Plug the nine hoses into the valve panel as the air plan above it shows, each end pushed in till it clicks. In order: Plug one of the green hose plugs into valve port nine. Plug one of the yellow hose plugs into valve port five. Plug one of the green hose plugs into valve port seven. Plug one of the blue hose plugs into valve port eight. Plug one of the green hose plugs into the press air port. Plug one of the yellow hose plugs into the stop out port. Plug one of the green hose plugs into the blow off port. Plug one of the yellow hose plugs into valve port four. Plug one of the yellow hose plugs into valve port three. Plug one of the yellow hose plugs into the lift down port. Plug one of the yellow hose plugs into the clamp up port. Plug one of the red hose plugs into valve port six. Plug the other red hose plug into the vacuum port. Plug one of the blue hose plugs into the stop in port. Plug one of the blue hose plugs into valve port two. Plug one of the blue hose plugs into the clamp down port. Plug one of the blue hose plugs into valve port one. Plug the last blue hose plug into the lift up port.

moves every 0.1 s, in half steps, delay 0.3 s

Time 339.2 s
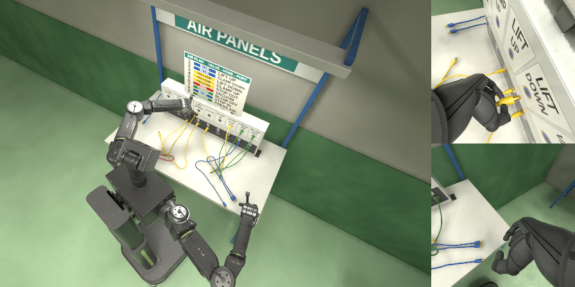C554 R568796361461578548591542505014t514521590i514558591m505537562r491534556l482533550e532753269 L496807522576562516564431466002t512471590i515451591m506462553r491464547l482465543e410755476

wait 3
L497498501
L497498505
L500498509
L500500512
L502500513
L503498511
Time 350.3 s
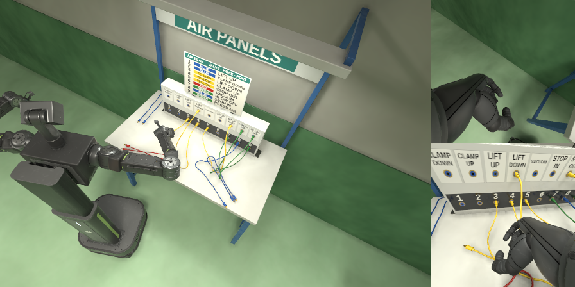C554 R444815488454583533581523554014t514521590i514558591m505537562r491534556l482533550e471757388 L259797501563578501554458427014t514479590i514442591m505463562r492466556l482467550e214763416

B500508506
hold
hold
hold
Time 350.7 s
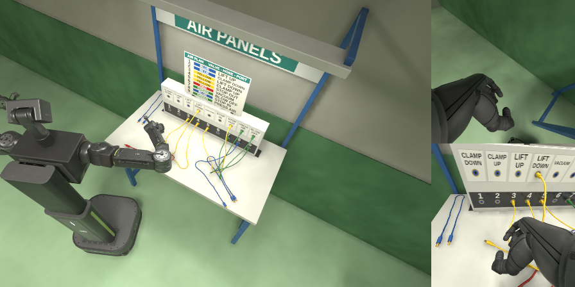C554 R429815494453583531578523558014t514521590i514558591m505537562r491534556l482533550e460757398 L244797497562578504558458430014t514479590i514442591m505463562r492466556l482467550e202763409

hold
hold
R496512507504502497500
R498532520506504494500
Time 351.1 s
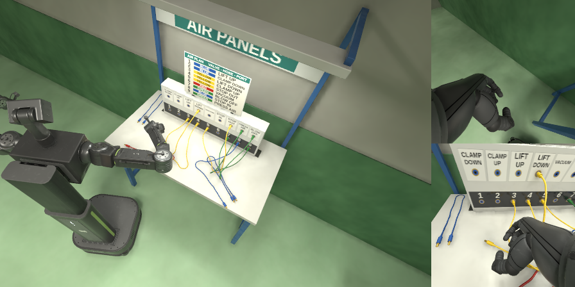C554 R430815494452582531578524558014t514521590i514558591m505537562r491534556l482533550e459757398 L245796498562578504558458430014t514479590i514442591m505463562r492466556l482467550e201763409

R498564536510506490500
R501592547513510485500
R506608551517512482500
R510612547517512482500
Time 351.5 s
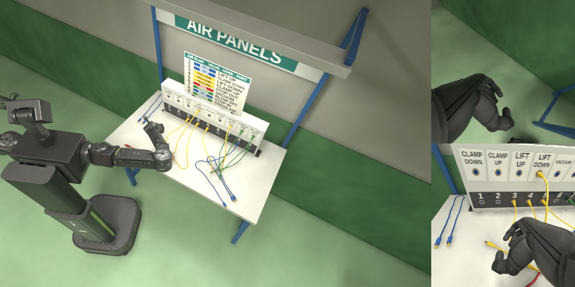C554 R430818496454583533579521557014t514521590i514558591m505537562r491534556l482533550e460758400 L244796497562578504558458430014t514479590i514442591m505463562r492466556l482467550e201763409

R514604536514510483500
R515592527512508486500
R514572517509506489500
R510550510507504492500
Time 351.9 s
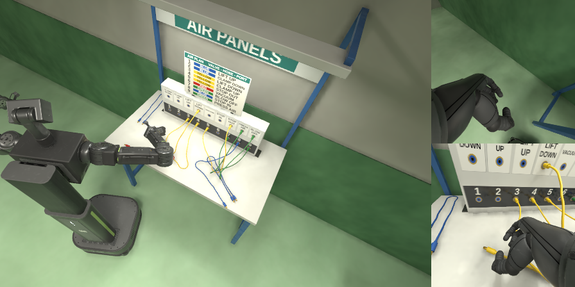C554 R431836505464583542584509554014t514521590i514558591m505537562r491534556l482533550e459766412 L244796498562578504558458430014t514479590i514442591m505463562r492466556l482467550e201763409

R506528506
R503512502504502497500
hold
hold
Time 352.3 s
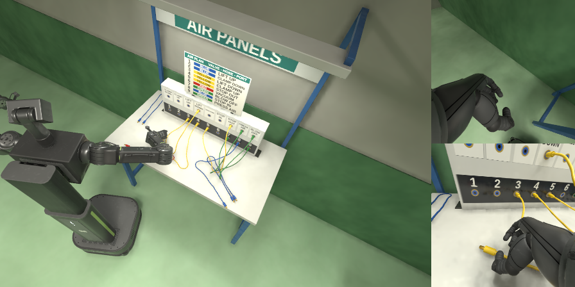C554 R433848509471583547586501551014t514521590i514558591m505537562r491534556l482533550e457774418 L244796498562578504558458430014t514479590i514442591m505463562r492466556l482467550e201763409

hold
R498504503
R496510507
R492522514498498499500
R487532518498496499500
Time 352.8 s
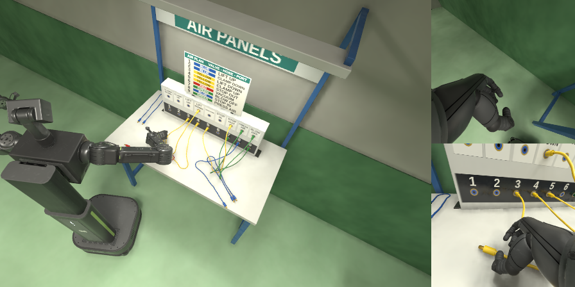C554 R434849509472583549586500551014t514521590i514558591m505537562r491534556l482533550e456775419 L244796497562578504558458430014t514479590i514442591m505463562r492466556l482467550e201763409

R487536518
R490532513e488518525
R495524509
R495516504
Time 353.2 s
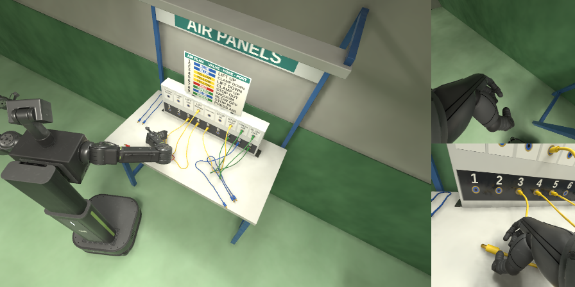C554 R432852511471583548586500552014t514521590i514558591m505537562r491534556l482533550e455778421 L244796497562578504558458430014t514479590i514442591m505463562r492466556l482467550e201763409

R499508502
hold
hold
Rt500502500i500497500
